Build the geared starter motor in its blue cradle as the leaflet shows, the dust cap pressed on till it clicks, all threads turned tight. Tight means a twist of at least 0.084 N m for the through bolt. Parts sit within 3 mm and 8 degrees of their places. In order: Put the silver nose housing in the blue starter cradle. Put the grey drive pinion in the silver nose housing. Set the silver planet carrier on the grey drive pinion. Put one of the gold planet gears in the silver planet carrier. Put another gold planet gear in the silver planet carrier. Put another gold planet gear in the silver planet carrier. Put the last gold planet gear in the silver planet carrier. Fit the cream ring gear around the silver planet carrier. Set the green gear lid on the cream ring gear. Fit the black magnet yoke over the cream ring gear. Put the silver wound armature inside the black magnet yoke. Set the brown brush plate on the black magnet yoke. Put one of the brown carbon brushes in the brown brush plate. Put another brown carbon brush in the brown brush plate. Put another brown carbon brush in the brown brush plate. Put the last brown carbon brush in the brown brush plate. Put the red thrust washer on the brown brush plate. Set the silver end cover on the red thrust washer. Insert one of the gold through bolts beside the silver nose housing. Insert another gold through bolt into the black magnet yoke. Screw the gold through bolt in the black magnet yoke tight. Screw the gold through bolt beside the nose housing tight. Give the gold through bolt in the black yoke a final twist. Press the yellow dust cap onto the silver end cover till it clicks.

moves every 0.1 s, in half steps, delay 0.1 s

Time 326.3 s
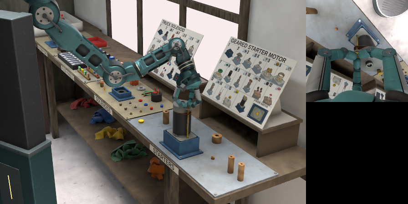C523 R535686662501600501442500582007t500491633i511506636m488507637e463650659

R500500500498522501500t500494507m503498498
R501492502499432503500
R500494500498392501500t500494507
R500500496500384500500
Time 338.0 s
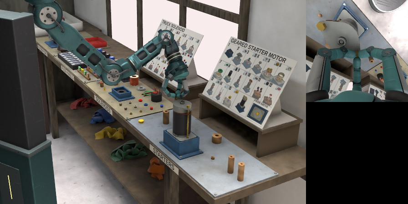C523 R525684682499600500426499568009t500488637i511506638m489507638e457652669

R496500497499382498500i500500499m501499498
R499502498499390498500
R502500499500432500500i499499498
R502500499500476500500
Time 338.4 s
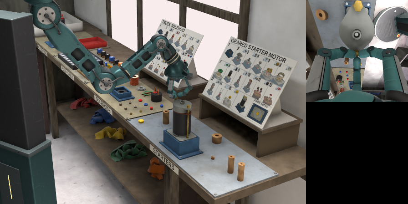C523 R524684682500600500400500492008t500488637i511506637m489506637e452658662

hold
hold
R498500501
hold
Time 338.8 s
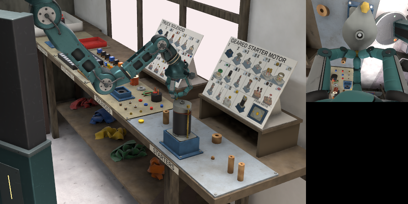C523 R524684682500600500401500488007t500488637i510506636m489506637e452658661

R500506500
R500516500
R500518500500528500500
R497516499501574502500
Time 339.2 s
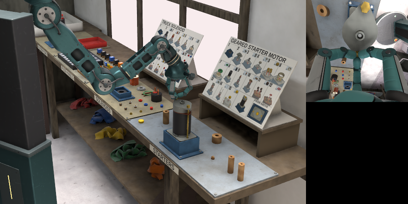C523 R525685682501600500400501490006t500489635i511506636m490506635e452658661

R498514501499606503500
R500514500499618503500t500498502
R502514499499620503500t500498503m498501503
R502512499498622501500t500497504
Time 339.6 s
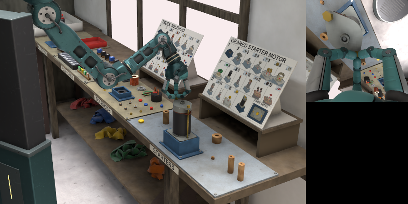C523 R524685682500600501422499563005t500490634i510506636m491505634e454655667

R502506499498568501500
R502494499498472501500t500496505m497502504
R502492499498406501500m497502504
R501496497498384501500t500497503
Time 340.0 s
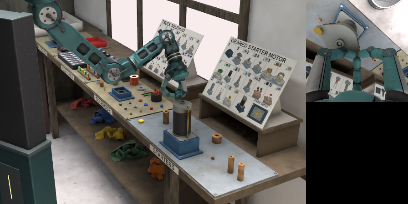C523 R524684682500600501434499575008t500488637i511506637m489506637e458651670

R499500498500382500500t500500499m501500499
R497500499502382499500t500502498
R499504498501410497500t500502498m502499498
R502514499499456498500
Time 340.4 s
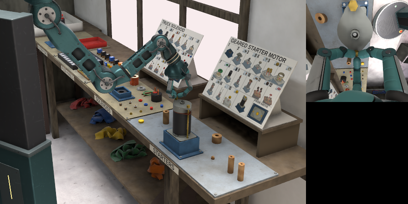C523 R524684682500600500400500499008t500487637i510506636m489506637e452658663

R500518500500514500500
R500514500501574502500
R500512500501610502500
R500512500499620503500m498501503
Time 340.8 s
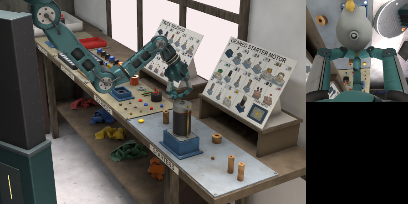C523 R524685682500600501403500523006t500488637i510506636m491505634e452658663

R502512499499620503500m498501504
R502512499498622501500m497502504
R502504499m497502505
R502494499496474502500
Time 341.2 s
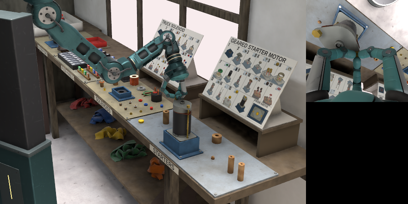C523 R524685682501600501452499588006t500488637i511506636m491505634e459650670

R502490499498406501500m496502505
R499494498500386500500
R498498496499382498500i498499499
R498500496499382498500m500500499
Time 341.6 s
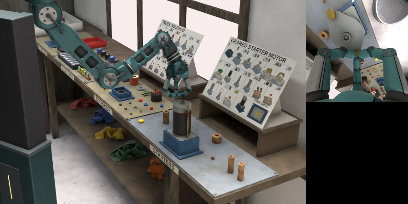C523 R524684682499600500408499540009t500488637i511506637m488507639e455655667

R500506500500408500500m502499498
R502516499500458500500m502499498
R500518500500516500500
R497516499501574502500m502499498
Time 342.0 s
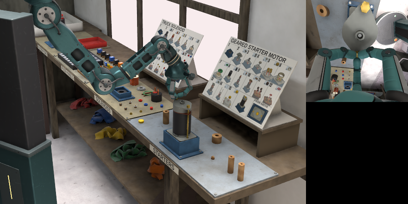C523 R525685682500600500400500490007t500489635i509505636m488507638e452658661

R497516499501608502500i501501501m503499498
R500514500499620503500t500498502i502501502
R500514500499622503500t500497503i502501503
R500514500498622501500i503501503
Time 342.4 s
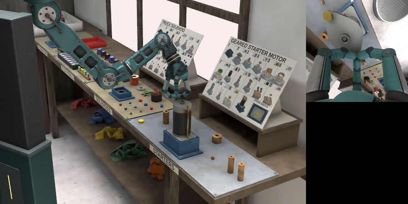C523 R524685682500600501422499563006t500490634i509505634m488507637e454655667

R502506499496568502500t500496504i503502504m503498499
R502494499496472502500
R500490500498408501500t500496504i503502504
R498496496500386500500t500499502
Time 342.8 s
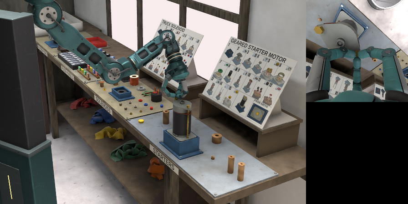C523 R525685682500600500434499575008t500487637i511506637m491505636e458651670

R496500496500382500500t500501499m499500500
R496500497500382500500t500502498i500500499
R500506500501410497500i499499498
R503516501501456497500
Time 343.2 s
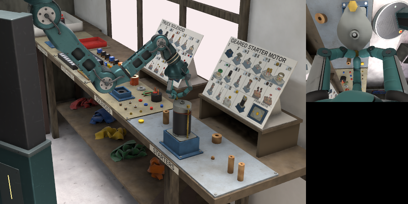C523 R524684681500600500400500499008t500488637i512507638m490505636e452657663

R500518500500516500500
R497516499499574503500
R498514501500608504500m499501502
R500514500499620503500t500498503m498501503
